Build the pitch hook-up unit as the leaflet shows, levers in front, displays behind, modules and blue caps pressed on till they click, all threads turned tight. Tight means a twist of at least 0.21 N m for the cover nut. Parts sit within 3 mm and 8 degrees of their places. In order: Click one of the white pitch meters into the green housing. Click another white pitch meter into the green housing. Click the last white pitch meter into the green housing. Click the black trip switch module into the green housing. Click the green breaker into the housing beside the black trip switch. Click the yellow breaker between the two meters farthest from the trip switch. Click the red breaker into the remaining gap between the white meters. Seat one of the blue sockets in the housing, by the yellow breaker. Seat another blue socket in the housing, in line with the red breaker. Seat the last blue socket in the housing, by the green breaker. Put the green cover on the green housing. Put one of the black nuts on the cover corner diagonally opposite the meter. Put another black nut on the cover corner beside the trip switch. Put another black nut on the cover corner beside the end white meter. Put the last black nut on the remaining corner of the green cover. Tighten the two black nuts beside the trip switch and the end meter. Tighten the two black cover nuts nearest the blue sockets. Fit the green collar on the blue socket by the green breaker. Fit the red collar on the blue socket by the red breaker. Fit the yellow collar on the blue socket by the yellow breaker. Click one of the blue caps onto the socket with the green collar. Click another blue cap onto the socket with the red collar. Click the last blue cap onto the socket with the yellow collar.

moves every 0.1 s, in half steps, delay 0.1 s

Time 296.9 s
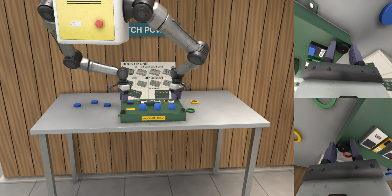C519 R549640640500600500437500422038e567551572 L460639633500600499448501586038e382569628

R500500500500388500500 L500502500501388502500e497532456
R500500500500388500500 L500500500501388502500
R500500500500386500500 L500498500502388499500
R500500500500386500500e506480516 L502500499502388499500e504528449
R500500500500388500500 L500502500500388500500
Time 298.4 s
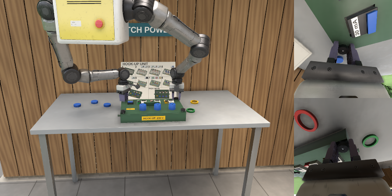C519 R549640640500600500599500487028e570543579 L460639633500600500453500412027e386585598

hold
hold
R500500500500512500500 L498500501500510500500
R500500500500532500500 L498500501500530500500
R500500500500560500500 L498500501500558500500
R500500500500586500500 L500500500500586500500e483482548
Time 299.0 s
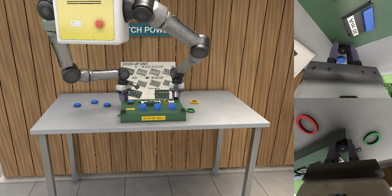C519 R549640640500600500594500465026e570543578 L460639633500600500436500423026e385584601

R500500500500604500500 L500500500500602500500
R500498500500610500500 L501500502500608500500
R500498500500610500500 L501500502500610500500
R500498500500610500500e498510491 L501500502500610500500e491470557
R498498501500612500500 L501500502500610500500
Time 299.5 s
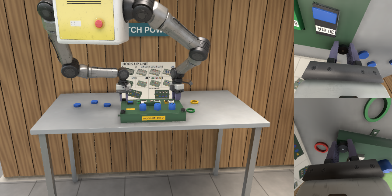C519 R549640639500600500535500406026e569546576 L460639633500600500400500496026e382579612

R498498501500612500500 L501500502500610500500
R498498501500610500500 L501498502500610500500
R498498501500610500500 L501498502500610500500e503466547
R500498503500610500500 L503498500500610500500
R500498503500612500500 L503498500499610498500
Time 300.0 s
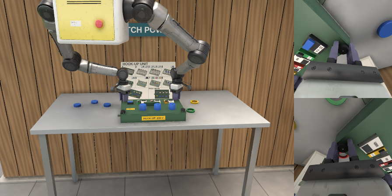C519 R549640639500600500441500420026e567550573 L460640633500600500441500581026e381571625

R500498503500610500500 L503498500499608498500
R500498503500610500500e492514491 L503498500500608500500e512462542
R500498503500612500500 L503498500500610500500
R500498503500612500500 L503498500500610500500
R500498503500610500500 L503498500500608500500
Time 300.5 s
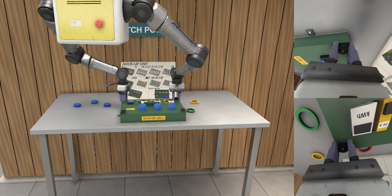C519 R548640639500600500401500515026e564555569 L460640633500600500542500591026e385561637

R500498503500610500500 L503498500500608500500
R501498502500608500500 L502498499500608500500
R501498502500606500500e488516489 L502498499500608500500e525462529
R501498502500596500500 L502498499500606500500
R501498502500582500500 L502498499500600500500
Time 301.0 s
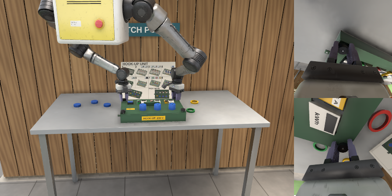C519 R549640640500600499452501588027e561560566 L460640633500600500598500519027e390552644

R500498500501570502500 L502498499500592500500
R498498501502562499500 L501498502500580500500
R501500502502546499500 L501498502500568500500
R501500502500526500500 L503498500500558500500
R501500502500512500500 L503498500500542500500
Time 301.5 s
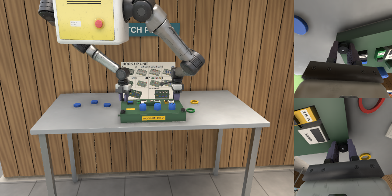C519 R548640639500600500495500600027e559563564 L459640633500600501591501458027e394547646

L504498502500524500500
L504498505500512500500
hold
hold
hold
L505498503502512499500
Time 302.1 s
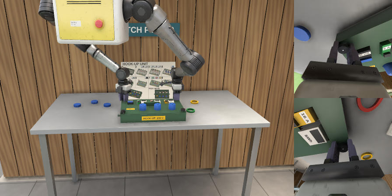C519 R548640639500600500497500600027e558563564 L459640633499600500583501444027e395545647

L505498503502522499500
L504498502500526497500
L504498502499522498500
L503498500500514500500
hold
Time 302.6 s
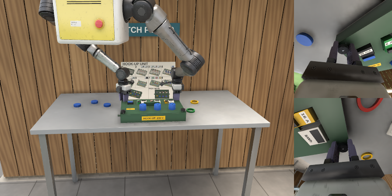C519 R548640639500600500498500600027e558563564 L459640633499600500573500432027e396544648

hold
R501500502500502500512 L503498500500502500511
hold
hold
hold
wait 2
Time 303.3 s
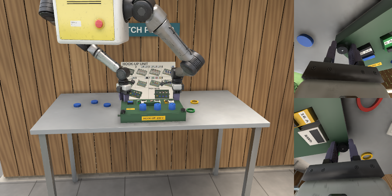C519 R549640640500600500498500600035e558563564 L460639633500600500572501430038e397544648

R500498500
R500488500 L500490500
R500478497500496500500 L499478498500498500500
R501466492500480500500 L500464497500486500500e493478514
R501462483500460500500 L501460492500472500500
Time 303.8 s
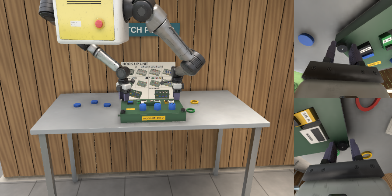C519 R549637640500600500498500600039e559562564 L460637633500600500572501430038e396543649

R504468471500432500500 L502464480500446500500
R503480461500408500500 L503476469500422500500
R502490453498394501500e542454478 L503490461500404500500
R504492452498388501500e540452479 L502496459500394500500
R505492451500386500500e537454479 L503498458500390500500
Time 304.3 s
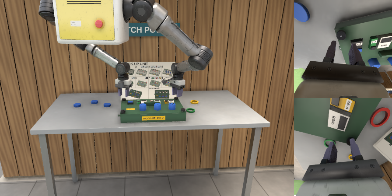C519 R549631632500600500438500578039e568553558 L460630627500600500597500477038e392544648

R504494449500386500500 L502498459500390500500
R503496451498386501500 L503500458500390500500
R504494452498386501500 L502500459500390500500
R504494452500384500500 L503498458500390500500e484552453
R505494451500384500500 L502498459500390500500e484550450
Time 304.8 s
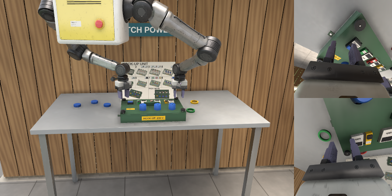C519 R550629619500600500401500488039e576542553 L461629616500600500573500568038e386559639

R504494452500386500500 L503498461500390500500
R504494452500386500500 L502500459500390500500
R504494452500384500500 L503500458500390500500
R504494452500384500500 L503498458500390500500
R504494452500386500500 L503498458500390500500
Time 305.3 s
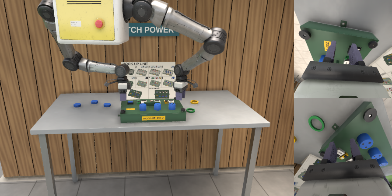C519 R551627606500600500460500409039e581532548 L462629606500600500484500599038e382572623

R504494449500386500500 L503500458500390500500e495544420
R505494451500384500500 L503500458500390500500e497540416
R504494452500384500500 L503498461501390502500e499536409
R504498455500388500500 L502498459501390502500e501534402
R502502456500396500500 L502498456500390500500e503530398
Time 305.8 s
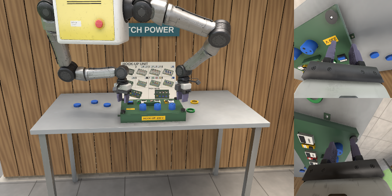C519 R552626594500600501558500418039e585523544 L463628595500600500409500541038e381584601

R504512465500418500500 L503498458500392500500e504524397
R502520475499442498500 L502498459500392500500e507516394
R501524486499468498500 L503500461501394502500e510510392
R499522496500488500500 L502502462501400502500e511504396
R500516500 L503506469503418500500e510500416
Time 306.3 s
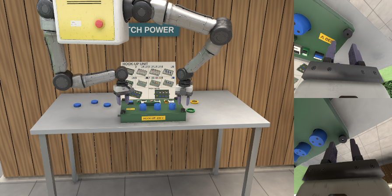C519 R553629586500600500595500470039e585521543 L463628584500600500415500447038e382589574

L502510477502440499500e506498440
R500502500 L501514489500466500500e504498468
L500514494500486500500
L500510500
hold
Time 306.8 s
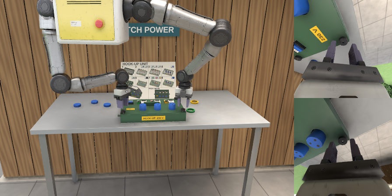C519 R553631586500600500596500471039e585523543 L464631579500600500449500414038e384589560

L500502500
hold
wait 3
R500506500 L502506499
R500516500 L502516499
R498526501 L502526499
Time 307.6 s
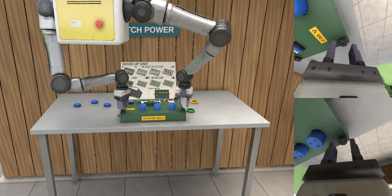C519 R553632586500600500596500471039e584524543 L464632579500600500448500414038e384589560

R498532501 L502532499
R498528501 L500528500
R500520500498500501462 L500520500500500500462
R500510500 L500510500
R502504499500500500500
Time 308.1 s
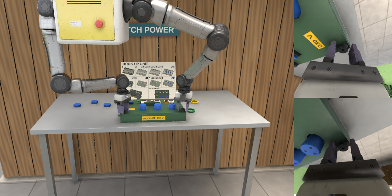C519 R552638586500600500596500471039e583528545 L464638579500600500448500414038e384589560

hold
hold
hold
hold
hold
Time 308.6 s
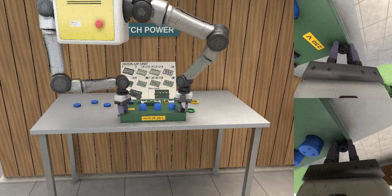C519 R553639586500600500596500471026e583529545 L464639579500600500448500414026e384589560

R500500500500504500500 L500500500500502500500
R501500502500520500500 L500500500500520500500
R501500502500544500500 L500500500500542500500e494502539
R500500500500574500500 L501500502500572500500
R500500500500598500500 L503500500500594500500
R500500500500610500500 L503500500500606500500e495498583
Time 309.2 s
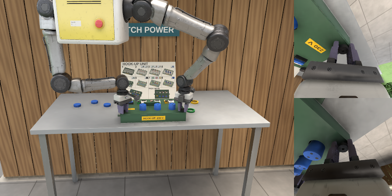C519 R553639586500600500583500444026e583529544 L464639579500600500426500432026e383589567

R498500501500612500500 L503500500500610500500
R500500503500612500500 L503500500500610500500
R500500503500612500500 L503500500500610500500e507486583
R500500503500612500500 L503500500500610500500
R500500503500612500500 L503500500500610500500
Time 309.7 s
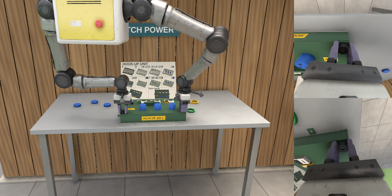C519 R553639586500600500499500400026e582531540 L464639579500600500402500521026e383588588

R500500503500612500500 L503500500500608500500e521476577
R500500503500612500500 L504500499500610500500
R500500503500612500500 L504500499500610500500
R500500503500612500500 L504500499500610500500
R501500504500612500500 L504500499500610500500e537462565
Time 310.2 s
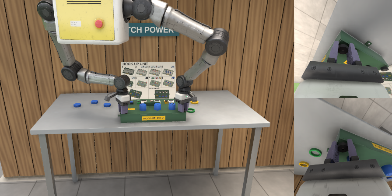C519 R553639585500600500415500447026e580533537 L464639579500600500463500593026e388581607

R501500504500612500500e495508491 L504500499499610498500
R501500504500610500500 L504500499499608498500
R501500504500610500500 L506500498500608500500
R501500504500612500500 L506500498500610500500
R501500504500612500500 L506500498499610498500e553452544
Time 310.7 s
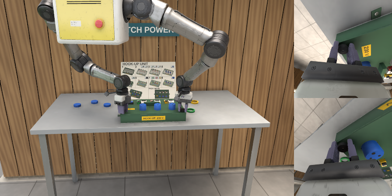C519 R552639585500600500409500542026e579535533 L463639579500600500555500583026e397571622

R501500504500612500500 L506500498499610498500
R503500503500612500500 L506500498500610500500e538466523
R503500503500612500500 L505500496500610500500e515488505
R503500503500608500500 L503500497500610500500e506496500
R503500503500590500500 L503500497500608500500e503500500
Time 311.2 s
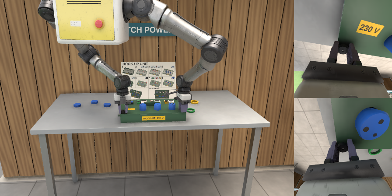C519 R552639586500600500496500600026e574541526 L464639579500600500600500491026e407562629

R503500503500566500500 L503500497500606500500e500502497
R503500503500534500500 L503500497500586500500e499504496
R503500503500512500500 L503500497500562500500
L503500497500534500500
hold
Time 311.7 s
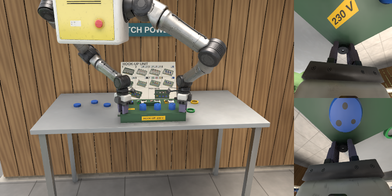C519 R552639586500600500535500594026e572543524 L464639579500600501570500428026e408562630

hold
R501500502500500500512 L503500497500500500512
hold
R503500503500498500500
hold
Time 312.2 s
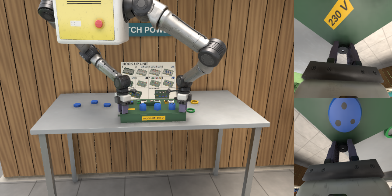C519 R552639586500600500536500593028e572543524 L464639579500600500565500424031e409561630

hold
R499500498
R499500498500496500500 L500500500500496500500
R500500500500478500500 L500500500500478500500
R500500500500454500500 L500500500500454500500
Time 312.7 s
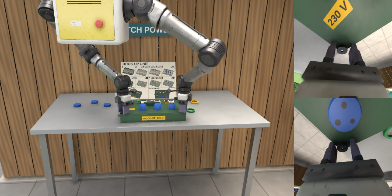C519 R553639586500600500530500595038e573543524 L464639579500600501569500428038e408562629

R500500500500424500500 L500500500500424500500
R500500500500402500500 L500500500500400500500
R500500500500390500500 L500500500500390500500
R500500500500388500500 L500500500500388500500
R500500500500386500500 L500500500500386500500
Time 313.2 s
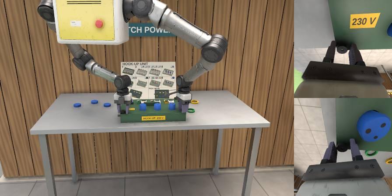C519 R553639586500600500448500586038e577538530 L464639579500600500600500505038e397573620

R500500500500388500500 L498502501500388500500
R500500500500388500500 L500502500500388500500
R500500500500388500500 L500500500500388500500
R502500499500388500500 L500500500500388500500
R500500500500388500500 L499500498501388502500
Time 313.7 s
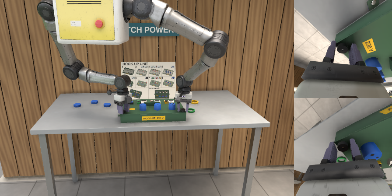C519 R553639586500600500401500512038e579535534 L464639579500600499558501582038e388581607

R500500500500386500500 L500500500501388502500
R500500500500388500500 L500500500503388500500
R500500500500388500500 L498502501502388499500e486518425
R500500500500388500500 L499502498500388500500
R500500500500386500500 L500500500500388500500
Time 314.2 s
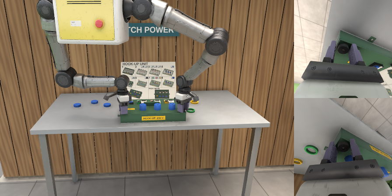C519 R553639586500600501437500423038e581532538 L464639579500600500462500592038e383588588

R500500500500386500500 L502500499501388502500
R500500500500388500500 L502500499503388500500e505506417
R500500500500388500500 L502500499502388499500
R500498500500388500500 L500498500502388499500
R500500500500388500500 L500498500500388500500e521490417
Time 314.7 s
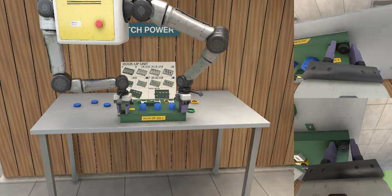C519 R553639586499600500532500405038e582530541 L464639579500600500401500517038e383590566

R500500500500386500500 L502500499501388502500
R500500500500386500500 L500500500501388502500
R500500500500388500500 L502500499500388500500e533478422
R500500500500392500500 L502500499502392499500
R501500502500410500500 L500500500503412500500e527482451
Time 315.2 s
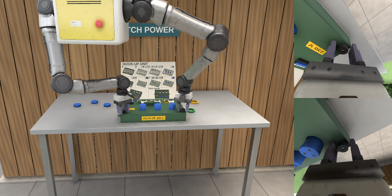C519 R553639586500600500597500476038e583529545 L464639579500600499433500426038e390585544

R500500500500434500462 L500500500501434502462e510492481
R500500500500464500500 L500498503501464502500
hold
L502500499
hold
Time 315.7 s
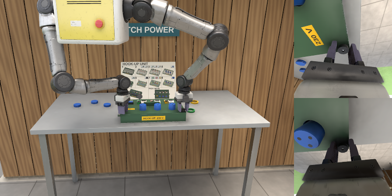C519 R553639586500600500599500517028e583528546 L464639579499600500468500405030e394583538

R502500499
R502500499500504500500 L500500500499504498500
R502500499500522500500 L500500500499522498500e487508519
R502500499500546500500 L502500499500546500500
R502500499500576500500 L502500499500576500500
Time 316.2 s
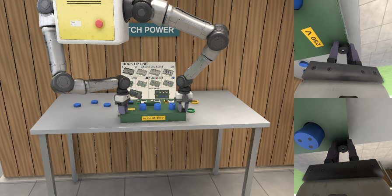C519 R552639586500600500600500506026e583528546 L464639579500600500458500409026e393584539

R502500499500600500500 L502500499500600500500e466522571
R500500500500610500500 L503500500500610500500
R499500498500612500500 L503500500499612498500
R499500498500612500500 L503500500499612498500e477512588
R497500500500614500500 L503500500500614500500
